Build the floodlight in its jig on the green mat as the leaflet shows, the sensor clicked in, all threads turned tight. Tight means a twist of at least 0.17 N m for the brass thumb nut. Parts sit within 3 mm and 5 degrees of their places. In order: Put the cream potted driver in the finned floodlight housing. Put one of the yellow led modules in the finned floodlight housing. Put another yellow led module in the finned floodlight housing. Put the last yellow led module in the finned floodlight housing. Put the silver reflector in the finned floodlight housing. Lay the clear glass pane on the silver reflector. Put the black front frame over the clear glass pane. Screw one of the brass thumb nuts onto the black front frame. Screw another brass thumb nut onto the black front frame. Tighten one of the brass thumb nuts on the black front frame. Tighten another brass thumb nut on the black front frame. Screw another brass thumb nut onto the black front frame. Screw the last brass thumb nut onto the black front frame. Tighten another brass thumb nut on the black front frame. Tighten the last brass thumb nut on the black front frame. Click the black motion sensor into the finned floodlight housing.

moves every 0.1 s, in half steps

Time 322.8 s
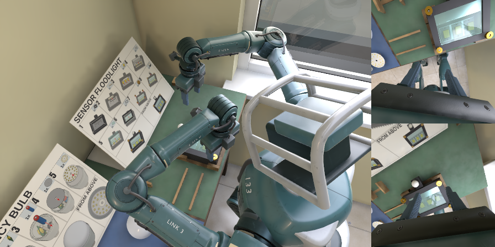C555 R495697415501600500558500581060e563659441 L515696358500600499577500564060e460645307

hold
hold
hold
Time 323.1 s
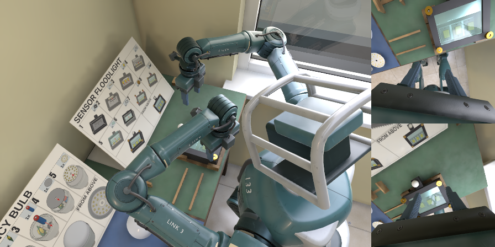C555 R495697415501600500558499581060e563659441 L515696358500600499577500564060e460645307

done
